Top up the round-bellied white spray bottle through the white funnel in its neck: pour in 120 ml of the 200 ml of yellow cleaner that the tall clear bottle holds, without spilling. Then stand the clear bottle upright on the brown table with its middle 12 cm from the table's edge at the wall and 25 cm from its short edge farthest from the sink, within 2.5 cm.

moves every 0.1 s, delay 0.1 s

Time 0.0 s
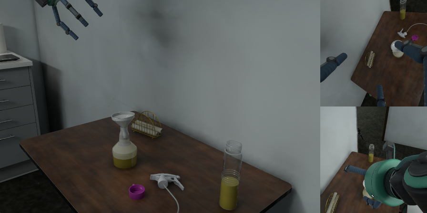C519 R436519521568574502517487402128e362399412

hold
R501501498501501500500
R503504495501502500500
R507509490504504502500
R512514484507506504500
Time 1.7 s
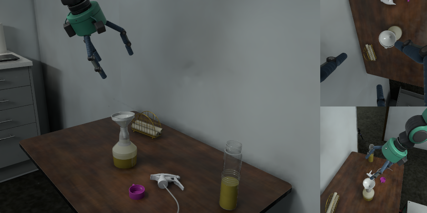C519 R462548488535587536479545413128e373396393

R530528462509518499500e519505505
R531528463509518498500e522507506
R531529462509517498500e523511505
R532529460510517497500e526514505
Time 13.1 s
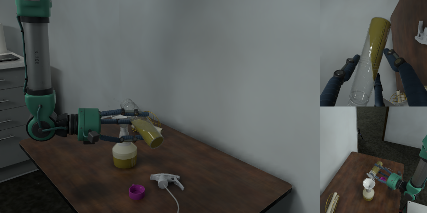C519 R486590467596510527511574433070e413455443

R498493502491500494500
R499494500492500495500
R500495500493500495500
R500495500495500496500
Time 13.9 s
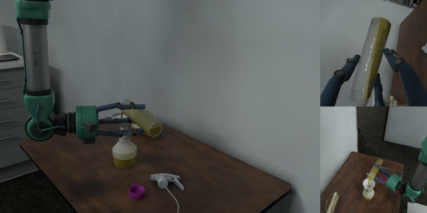C519 R485586468597503526520557421070e412456446

hold
hold
R500499500499500500500
hold
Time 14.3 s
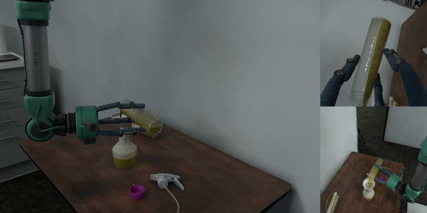C519 R485586468597502526520556420070e412457447

hold
R500499499500500499500
hold
R500499500499500499500
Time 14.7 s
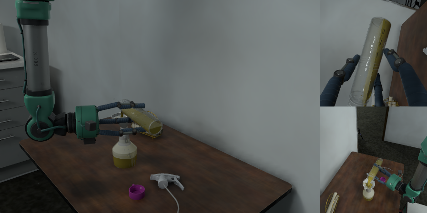C519 R485586468597502526521555419070e412456447

hold
R500499500
hold
R500499500499500500500
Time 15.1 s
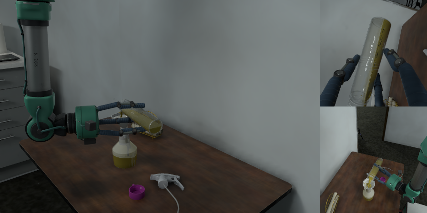C519 R485585468597501526521554419070e412457447

R500499500
hold
hold
R500499500499500499500
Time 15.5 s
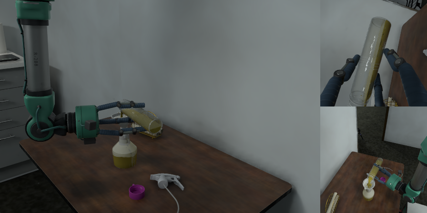C519 R485585468597502526521553418070e412456447

R500498500
hold
hold
hold
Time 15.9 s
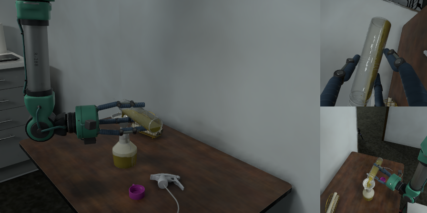C519 R485585468597501526522552418070e412456447

R500499500
R500499500499500499500
R500499500
hold
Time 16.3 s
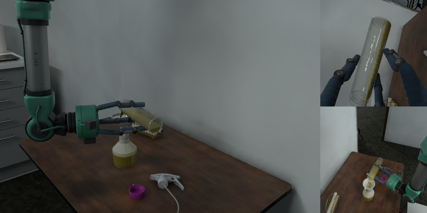C519 R485585468597501526522552417070e412457447

hold
R500499500
R500499500499500500500
hold
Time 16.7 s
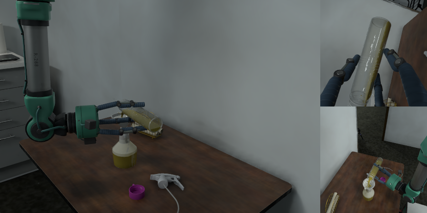C519 R485585468597500526522552417070e412457447

R500499500499500499500
hold
R500499500
hold
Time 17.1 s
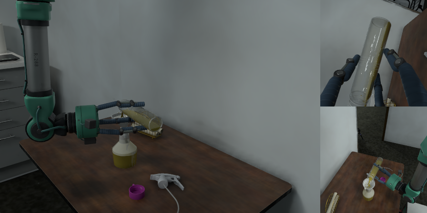C519 R485585468597500526522550417070e412457447

hold
R500499500499500500500
hold
R500500499501500500500
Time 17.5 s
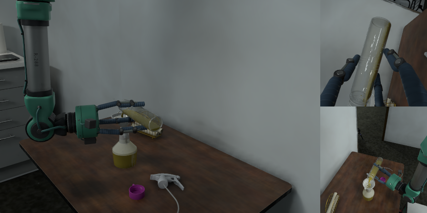C519 R485584468597500526522550416070e412457447

R500501499503500501500
R500503500505500503500
R500505500507500505500
R500507500510500507500
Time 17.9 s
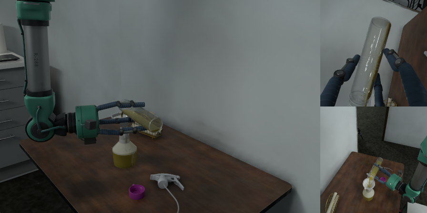C519 R485585468597501526521553418070e412457447

R500508500512500508500
R501508498512500508500
R502509495512500509500
R505509491513500509500
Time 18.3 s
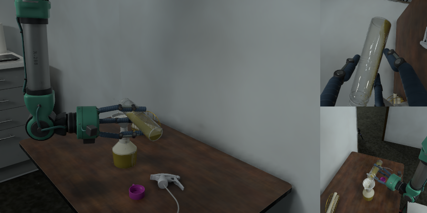C519 R485588468596507526515567427070e412455445

R506508490513500509500
R505507492511500507500
R503505495509500506500
R501504498506500504500
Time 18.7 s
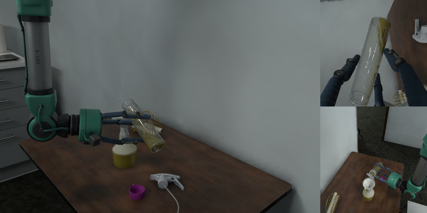C519 R487591465595513528507579439070e415454441

R501503499504500503500
hold
hold
hold
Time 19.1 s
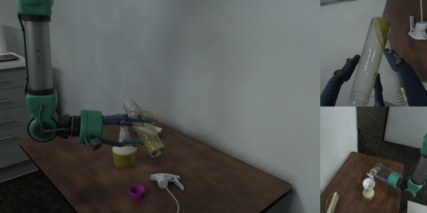C519 R488593464594516529502584446070e416453439

hold
hold
hold
hold
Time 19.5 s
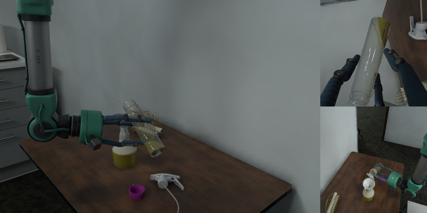C519 R488593464594517529502584446070e416453439

hold
hold
hold
hold
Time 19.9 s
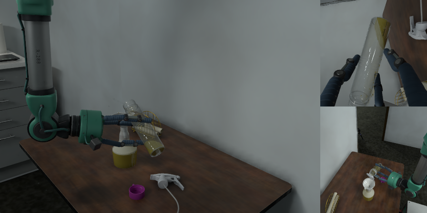C519 R488593464594516529502584446070e416453439

hold
hold
hold
hold
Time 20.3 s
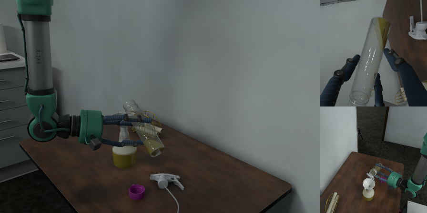C519 R488593464594516529502584446070e416453439

hold
hold
hold
hold
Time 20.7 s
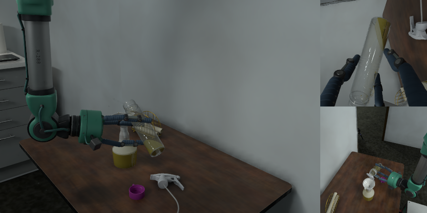C519 R488593464594516529502584446070e416453439

hold
hold
hold
hold
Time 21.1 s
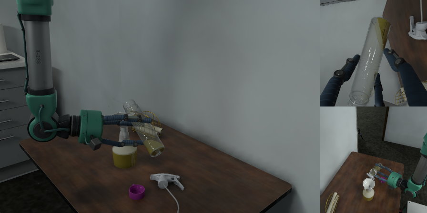C519 R488593464594516529502584446070e416453439

hold
hold
hold
hold
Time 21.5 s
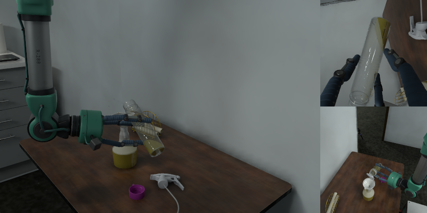C519 R488593464594516529502584446070e416453439

hold
hold
hold
hold
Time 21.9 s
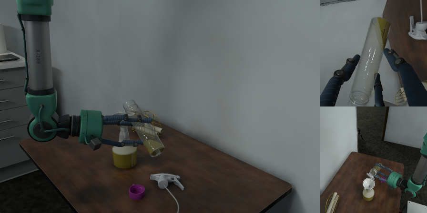C519 R488593464594516529502584446070e416453439

hold
R501499500
R504499500502500500500
R509499500503500501500
